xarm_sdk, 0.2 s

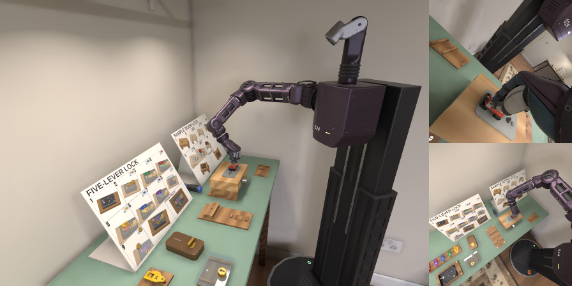R 386 -270 132, 2 6 -100, -82 58 2, 0, tips 13 30 105, 18 39 104, 5 40 103, -8 35 51, -18 34 46. Base. Camera 728 751 652, -22 -90 -37, -97 24 -2
arm.set_servo_cartesian([385.7, -269.9, 132.2, 178.9, 3.3, -125.4])
arm.set_gripper_position(0)
arm.move_thumb(12.9, 30.5, 104.6)
arm.move_index(18.4, 39.0, 104.2)
arm.move_middle(4.7, 39.6, 103.0)
arm.move_ring(-8.4, 34.5, 51.2)
arm.move_little(-18.3, 33.9, 46.5)
base.move(0.0, 0.0, 0.0)

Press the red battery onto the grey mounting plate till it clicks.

arm.set_servo_cartesian([383.9, -269.2, 128.5, 178.6, 3.1, -125.3])
arm.move_thumb(16.4, 39.1, 102.2)
arm.move_index(18.7, 40.0, 104.6)
arm.move_middle(4.7, 39.6, 103.7)
arm.move_ring(-8.5, 34.6, 51.0)
arm.move_little(-18.1, 34.0, 46.5)
base.move(0.1, 0.1, 0.0)
